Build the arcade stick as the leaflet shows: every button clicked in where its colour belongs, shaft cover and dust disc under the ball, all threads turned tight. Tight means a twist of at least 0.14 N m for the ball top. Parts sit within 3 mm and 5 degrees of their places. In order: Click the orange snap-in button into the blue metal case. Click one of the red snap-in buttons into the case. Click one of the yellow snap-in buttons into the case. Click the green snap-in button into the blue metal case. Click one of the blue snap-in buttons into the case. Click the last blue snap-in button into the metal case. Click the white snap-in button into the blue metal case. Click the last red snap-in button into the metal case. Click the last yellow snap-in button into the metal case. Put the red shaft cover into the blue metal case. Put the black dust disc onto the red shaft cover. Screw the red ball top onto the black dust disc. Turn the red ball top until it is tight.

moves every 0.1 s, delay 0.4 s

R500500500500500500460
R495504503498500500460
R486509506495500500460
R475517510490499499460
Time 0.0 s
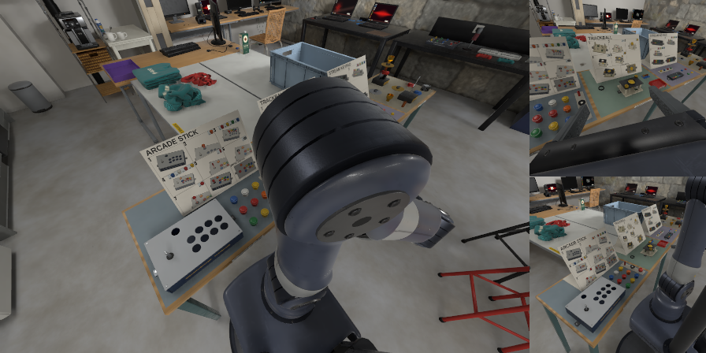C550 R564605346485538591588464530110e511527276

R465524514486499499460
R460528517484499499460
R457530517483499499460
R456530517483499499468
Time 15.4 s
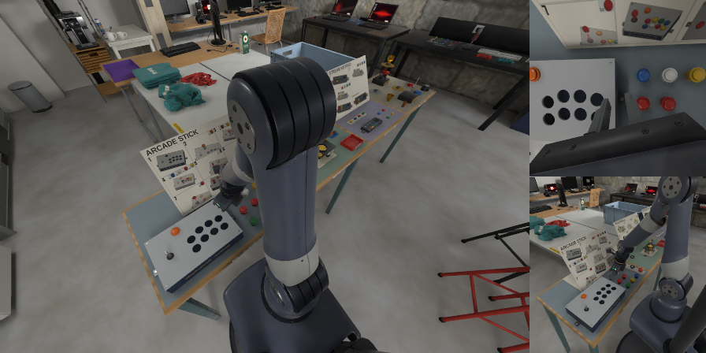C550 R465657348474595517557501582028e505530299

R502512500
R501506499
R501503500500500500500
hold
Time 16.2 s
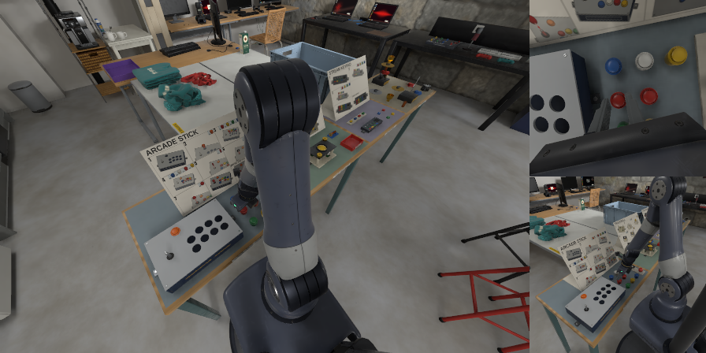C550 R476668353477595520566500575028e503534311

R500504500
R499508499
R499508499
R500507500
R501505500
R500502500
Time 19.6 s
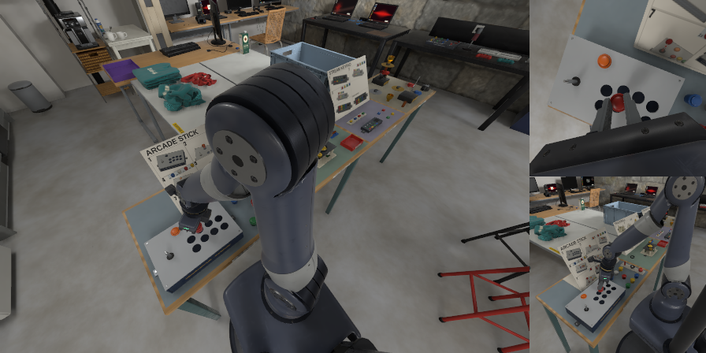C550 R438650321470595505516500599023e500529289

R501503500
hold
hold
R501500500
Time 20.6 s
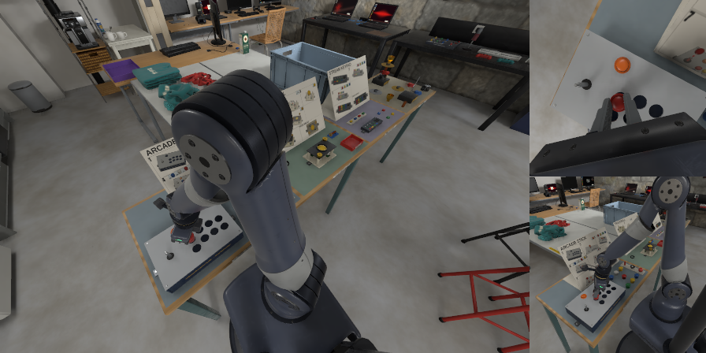C550 R433657316470595503508500600023e493532292

R500501501
R500502501
R500503500
R501504500
R501504500
R501505500
R501505500
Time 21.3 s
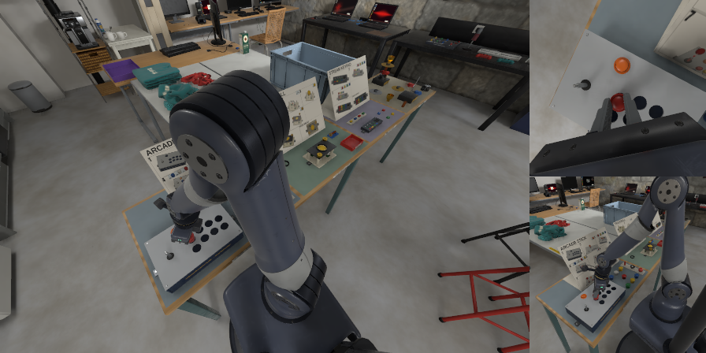C550 R432657316470595503508500600023e492532292

R501505500
R501504500
R501504500
R501505500
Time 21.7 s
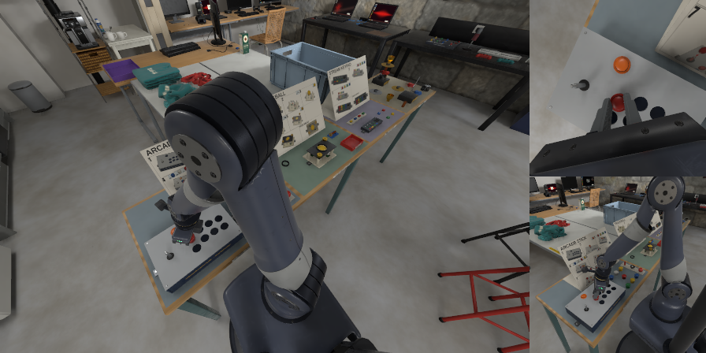C550 R432660316470595503508500600023e490533293

R501505500
R501504500
R501504500
R501505500
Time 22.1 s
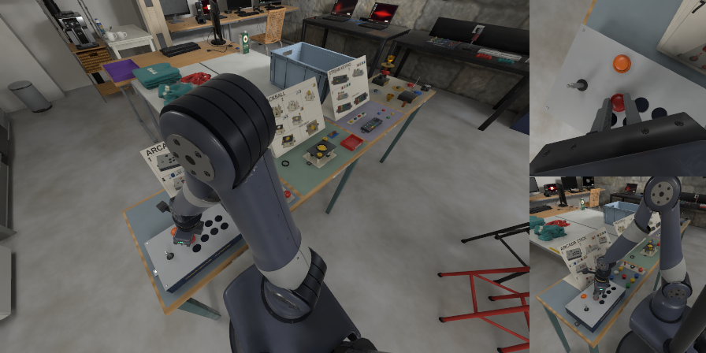C550 R432662316470595503508500600023e488533294

R501506500
R501508499
R501510499
R500500500
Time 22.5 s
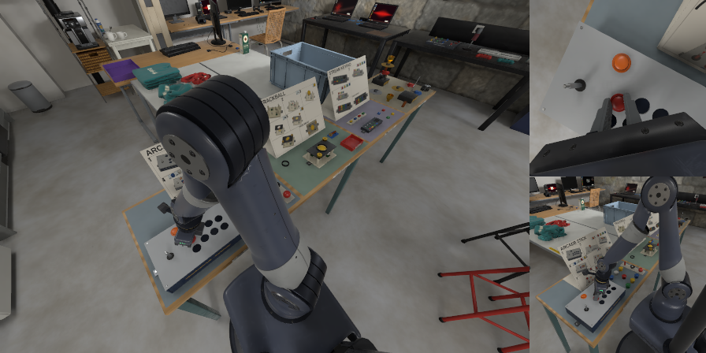C550 R432663316470595503508500600023e487534295

hold
hold
R501499500500500501500
hold
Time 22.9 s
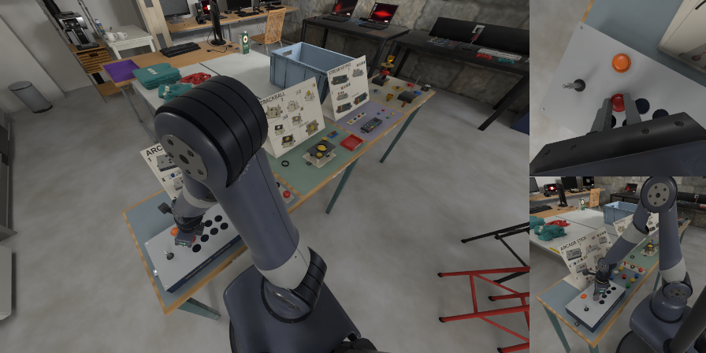C550 R432664317470595503508499600023e486535296

hold
R501499499499500500510
R501499499499500500505
hold
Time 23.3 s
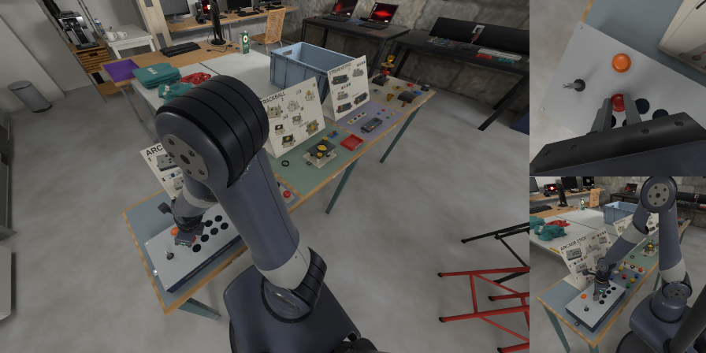C550 R432663317469595503508500600023e487534295

R500500500
R501497501
R502489501
R508482504500502500500
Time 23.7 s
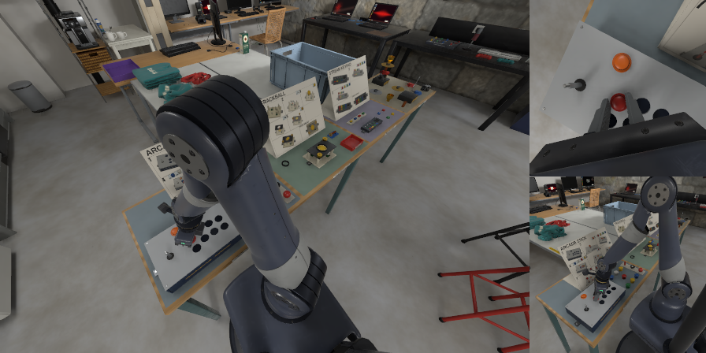C550 R432663316470595502508500600028e487534295

R520484510500507500500
R533490517500513500500
R541496521500516500500
R545498523500518500500
R546500523501518499500
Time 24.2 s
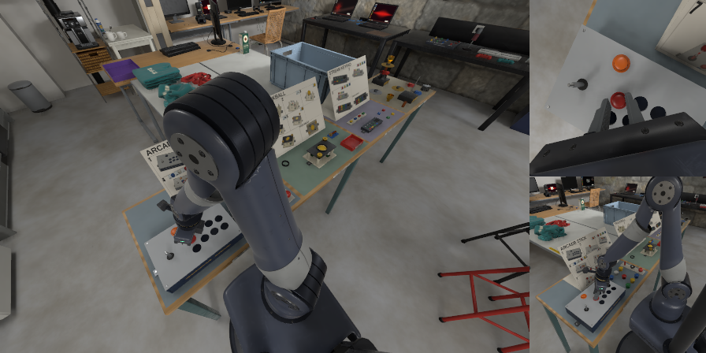C550 R435658318470595503510500599028e494532293

R545500522501517499500
R546500523500518499500
R546500523500518500500
R546501523500518499500
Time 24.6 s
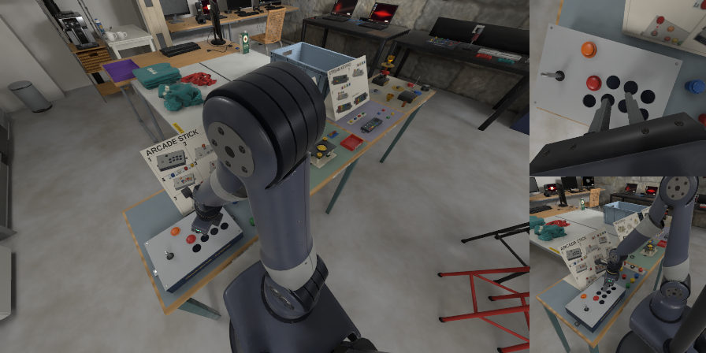C550 R452657327471595510534501594028e503529292

R545501523500517499500
R546501523501517499500
R545502522501517499500
R539505519500517499500
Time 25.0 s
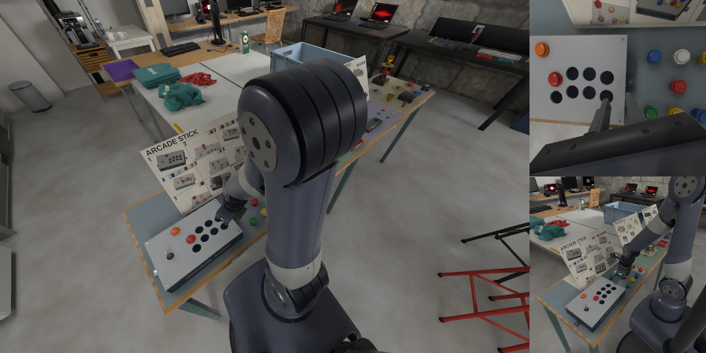C550 R469657336474595516554501584028e509528291

R533510516500515499500
R522519511500509499500
R512523506
R505519503
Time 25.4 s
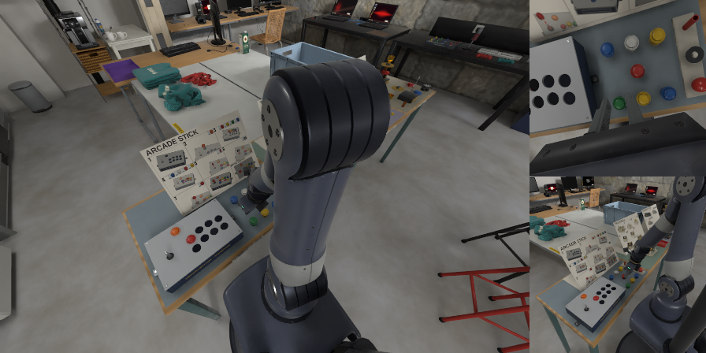C550 R488657345479595522574501568028e513528292

R502512501
R501507500
R500504500
R500501499
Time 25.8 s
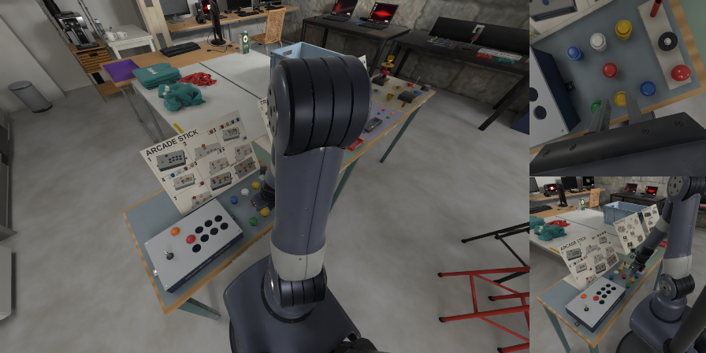C550 R498664350483595524583501556028e514531303

hold
hold
hold
hold
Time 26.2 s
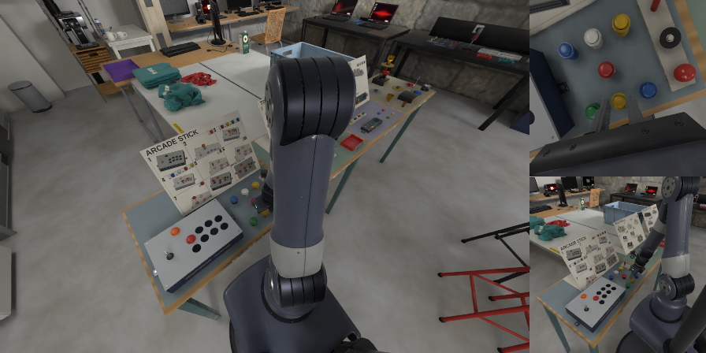C550 R498668351483595524583500556028e513532308

R501504500
R501508499
R501508499
R500507499
R500505500
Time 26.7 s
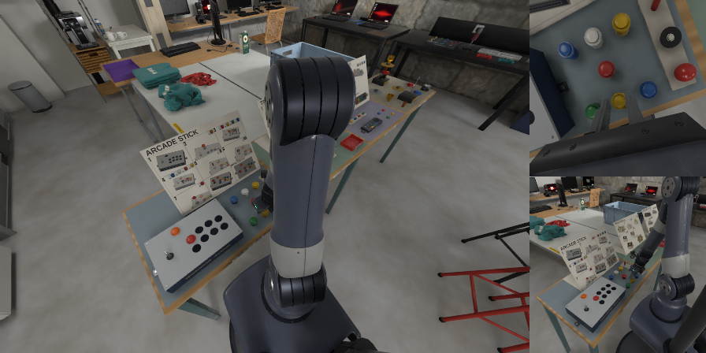C550 R498668350483595524583500556028e513532308

R501503500
hold
hold
hold
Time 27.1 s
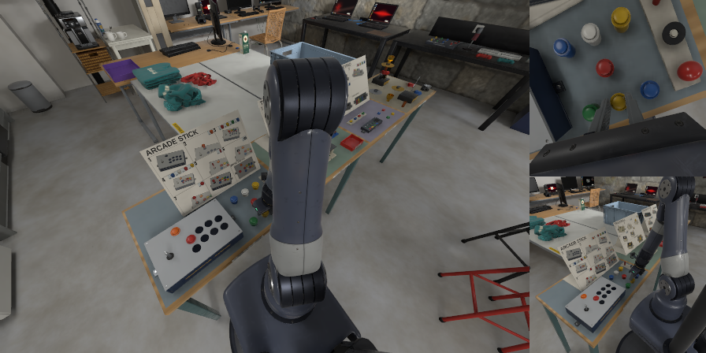C550 R499671350483595524583500556028e512534313

R500500500500500500492
hold
R500500500500500500492
hold
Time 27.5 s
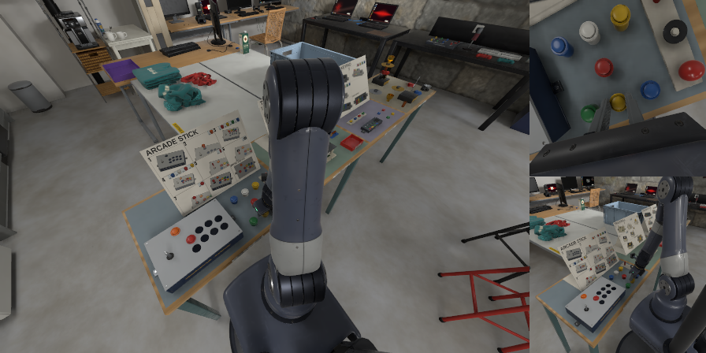C550 R499672350483596524583500556028e512535314

R500500500500500500492
hold
hold
R500490500
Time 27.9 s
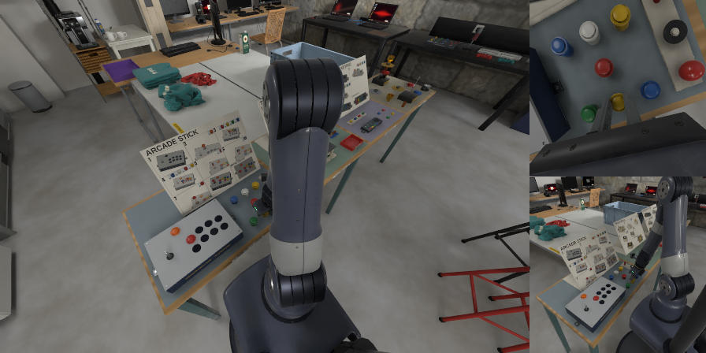C550 R499672350483596525583500556023e512535314

R499479500
R500466500
R498458499500499500500
R489462495500496500500
R477470491500491500500
R465484487500487500500
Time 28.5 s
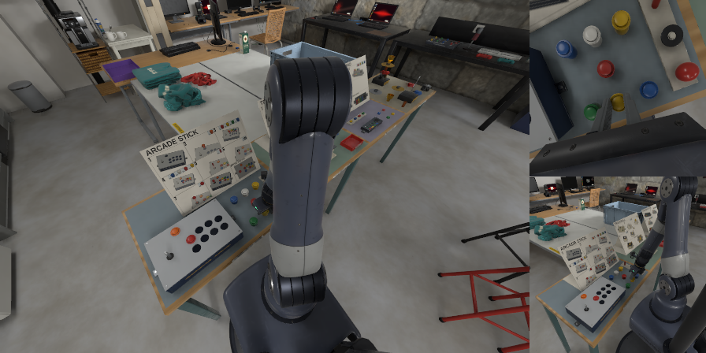C550 R498666350483595524583500556023e514530302

R457494484500484501500
R453499482500482501500
R452500481499482501500
R452501481499482501500
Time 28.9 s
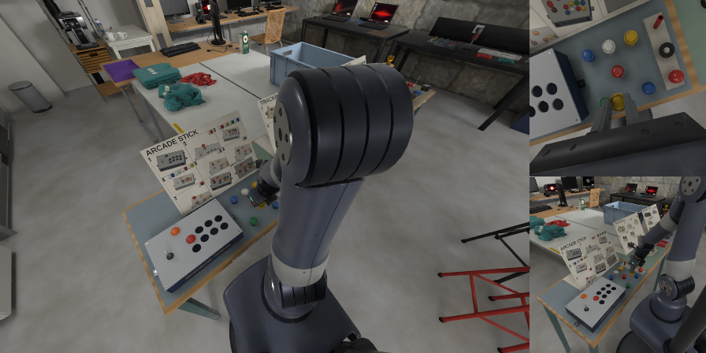C550 R493652348482595524579500562023e515528287

R452501481500482501500
R452500481500483501500
R452500481499483501500
R453500481499482501500
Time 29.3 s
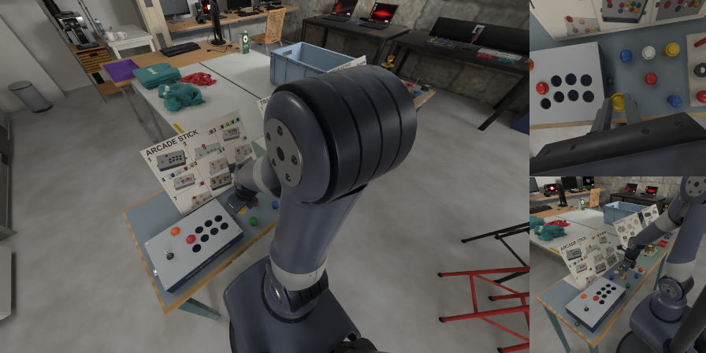C550 R474650341477595519561499579023e513527285

R455502482499483501500
R466508486499487501500
R477513491499491501500
R489513496
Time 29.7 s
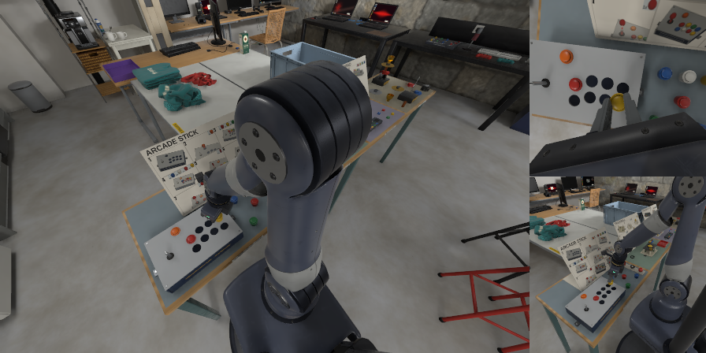C550 R454650332473596512539499592023e507528289

R497510498
R500506500
R501504500
hold
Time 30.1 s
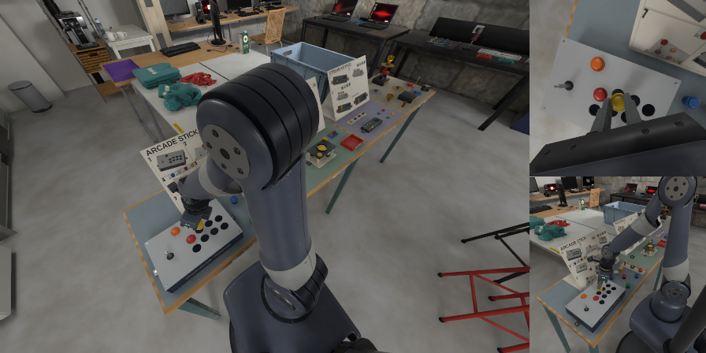C550 R438654326471596505519500598023e496531294

hold
hold
hold
hold
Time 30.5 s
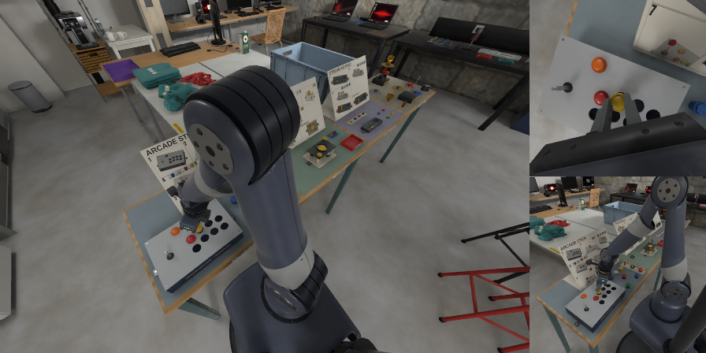C550 R437656325471595505519500598023e494532295

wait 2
R500500500
hold
R500502501
R501504501
R501505500
R501505499
R501505500
R500506500
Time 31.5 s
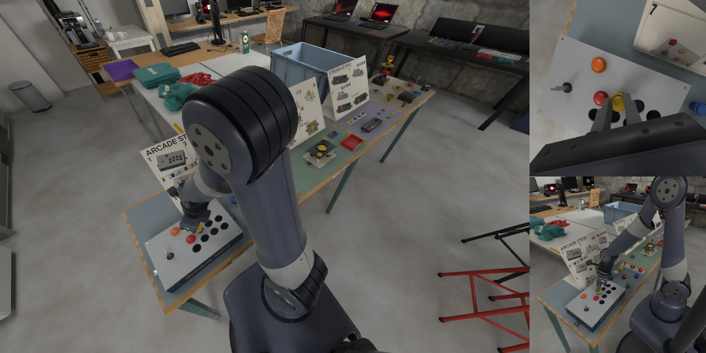C550 R437657326471595505519500598023e493532295

R500505500
R501504500
R501505499
R501505500
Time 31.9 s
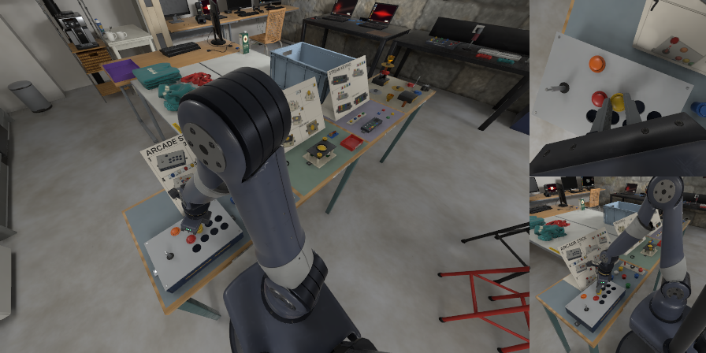C550 R437659326471595506519500598023e492533296

R501505500
R500505500
R500505500
R500506499
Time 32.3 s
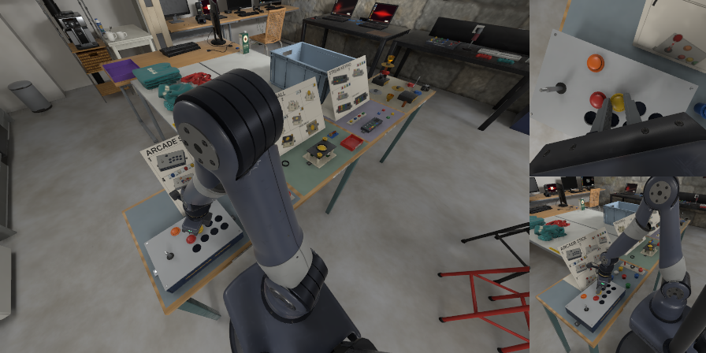C550 R437662326471595505519500598023e490534298

R500508499
R500510499
R500500500500500500500
hold
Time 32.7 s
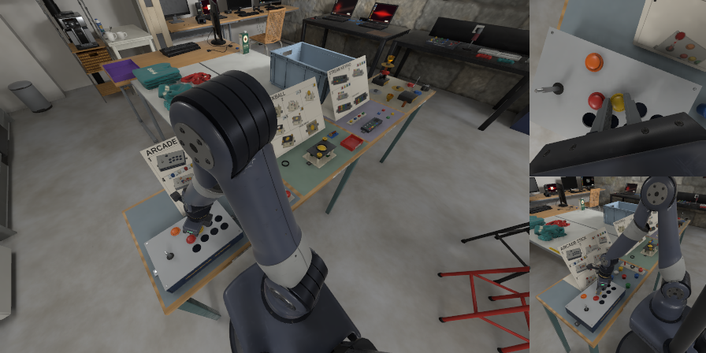C550 R437663326470595505519500598023e489534299

hold
hold
hold
hold
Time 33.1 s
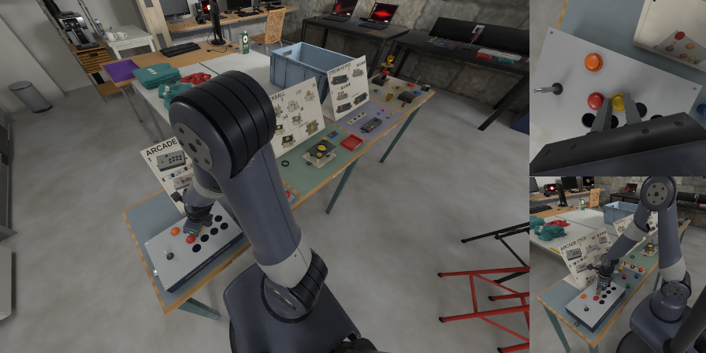C550 R437664326470595506519500598023e489534299

R500500499500499500510
R500500499500499500505
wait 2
R501497500
R502489501
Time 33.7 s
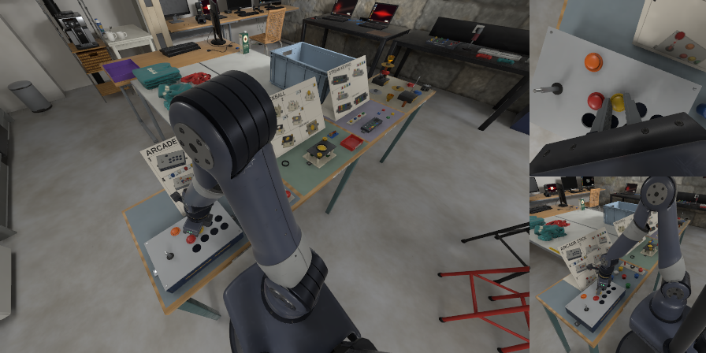C550 R437663326470595506519500598027e489534299

R508483502500502500500
R521484506500507500500
R535490510500512500500
R544495512500515500500
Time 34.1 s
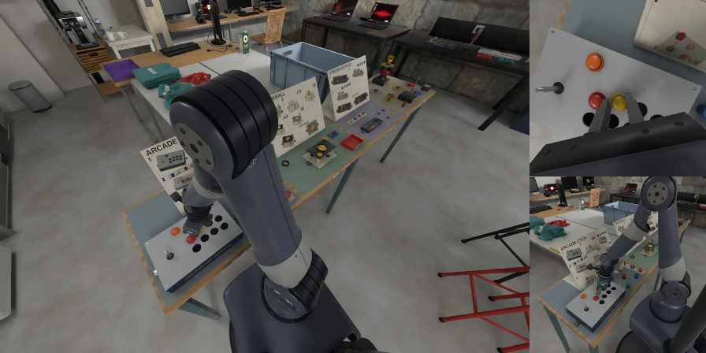C550 R438662326470595506519500598028e491533298

R549498514500517500500
R550500514500517500500
R550500514500517500500
R550500514500517499500
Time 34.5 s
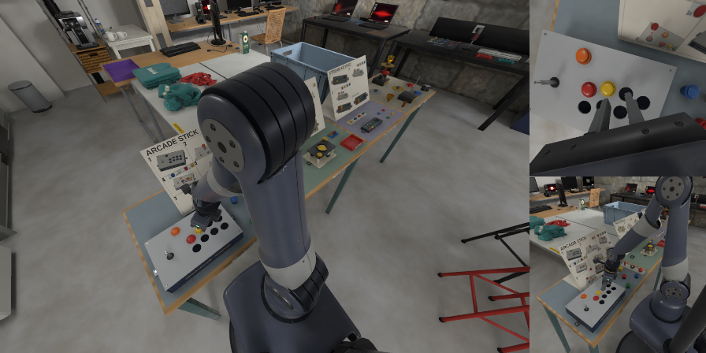C550 R448657329471595509531500595028e498531294

R548502514500516499500
R542506512500515499500
R534512509500513499500
R521520506501507499500
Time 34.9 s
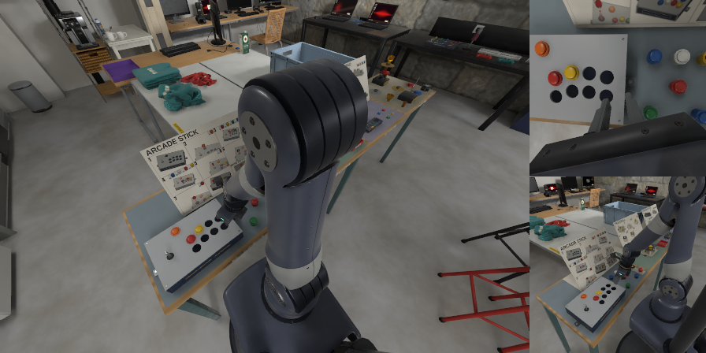C550 R469657335474595516554501584028e508529291

R512523503
R505519501
R502511500
R501506500
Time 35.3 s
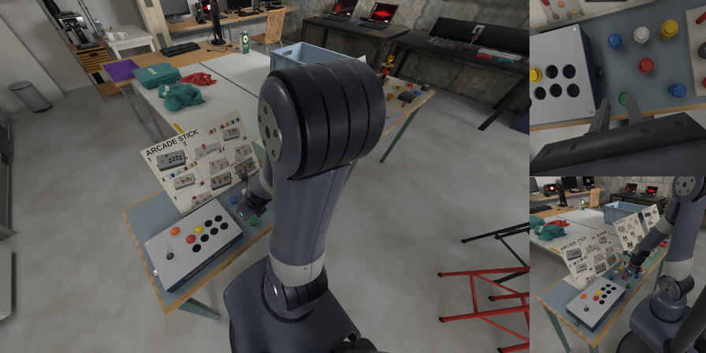C550 R485660340478595520570501572028e512528292

R501503500
hold
hold
hold
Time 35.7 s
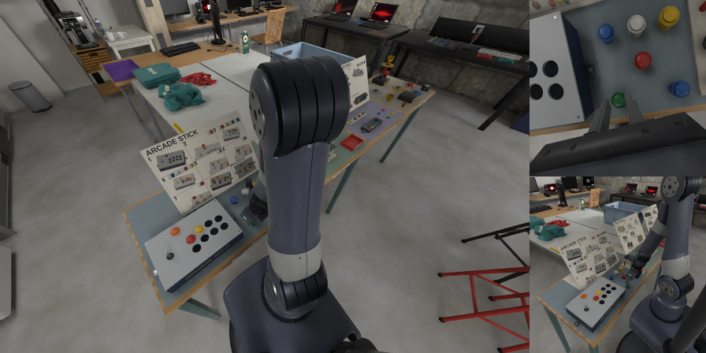C550 R487667340479595521570500571028e509531303

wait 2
R499504500
R499508500
R500508500
R500507500
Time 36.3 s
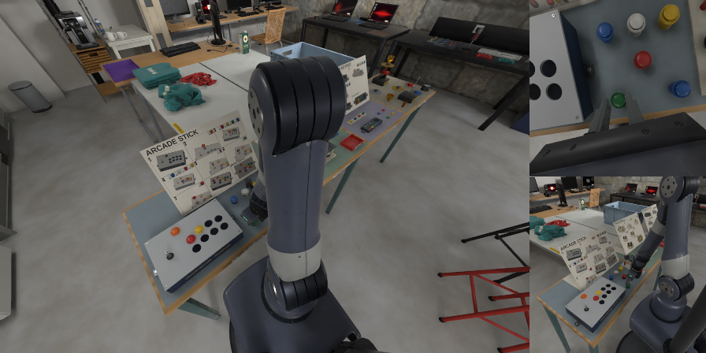C550 R487668340479595521570500571028e509531304

R500505500
R501503500
hold
hold
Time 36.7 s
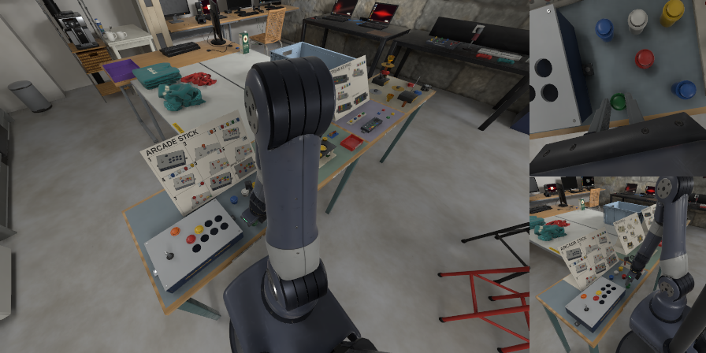C550 R487671340479595521570500571028e507533308

hold
R500499500500500500492
hold
R500500500
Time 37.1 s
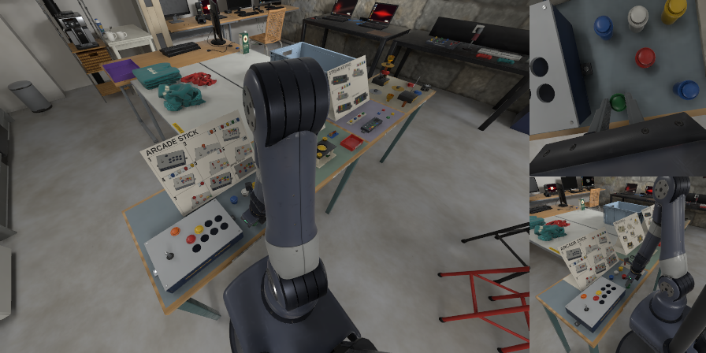C550 R487672340479595521570500571028e506534310

R500500500500500500492
hold
hold
hold
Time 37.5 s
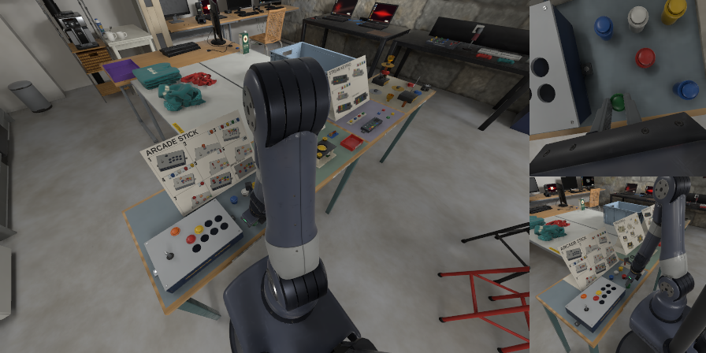C550 R487672340479595521570500571023e506534310

hold
R500493500
R500485500
R500478500
R500473500
R500469500
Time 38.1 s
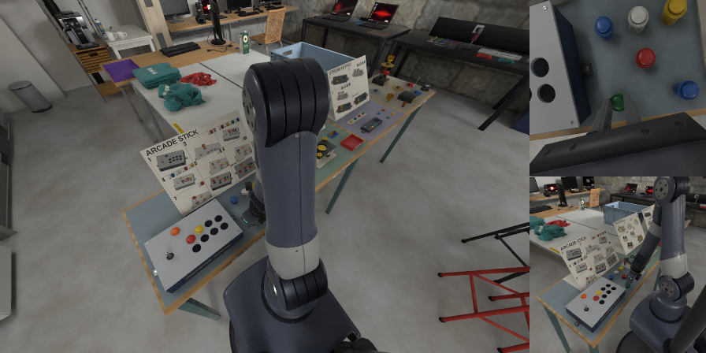C550 R487672340479595521570500571023e507533309

R493468498500498500500
R481470496500494500500
R467479494499489500500
R456491493499485500500
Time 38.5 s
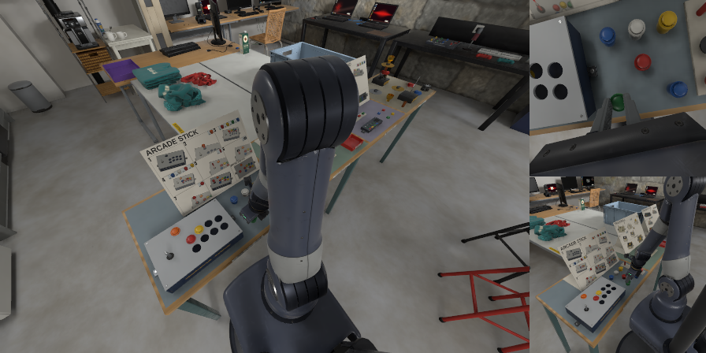C550 R487661340479595521570500572023e513528292

R450498492500484501500
R450500491500484501500
R450501491499483501500
R450501491499483501500
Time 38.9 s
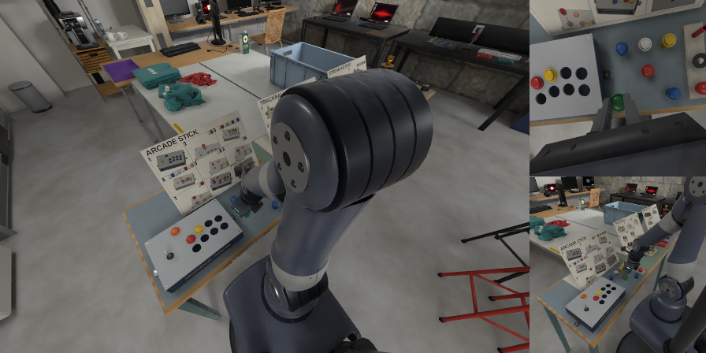C550 R479651339477595519563499577023e515527283

R460505492499487501500
R473512494500491501500
R486514497500495501500
R496512499
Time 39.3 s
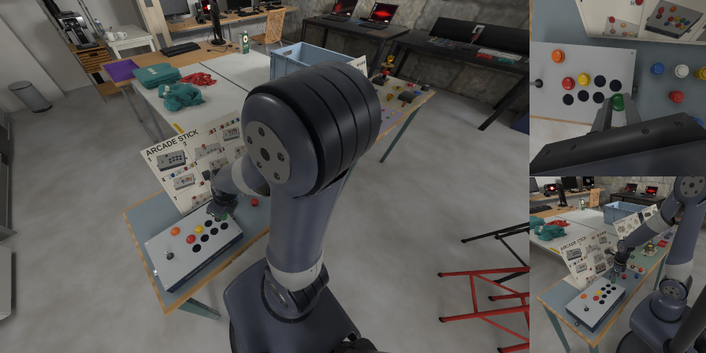C550 R458650335474596513543499590023e508528289

R500508500
hold
R501501500
hold
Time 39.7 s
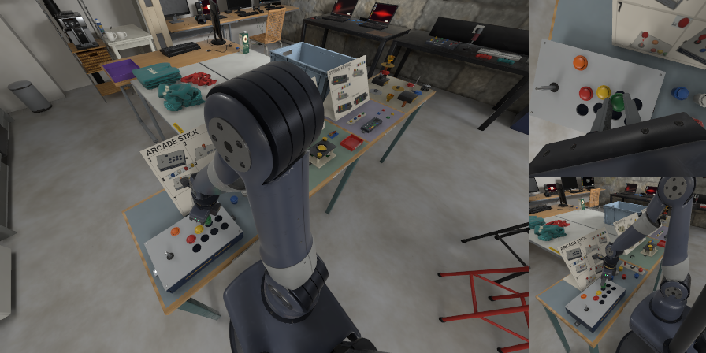C550 R445654332472596509529500596023e499530294

hold
hold
hold
hold
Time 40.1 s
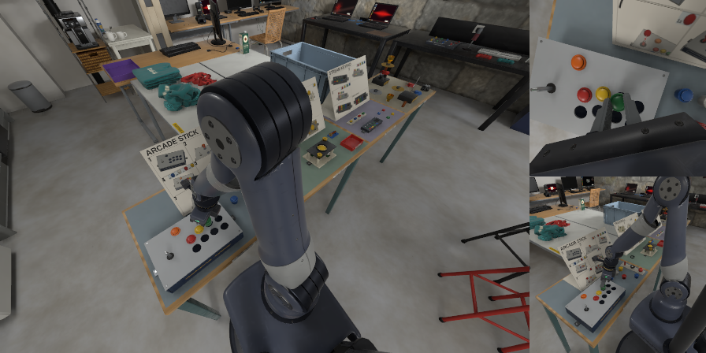C550 R445657332471595509529500596023e498531296

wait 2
R501501501
hold
R501502501
R501503500
R501504500
R500504500
R500504500
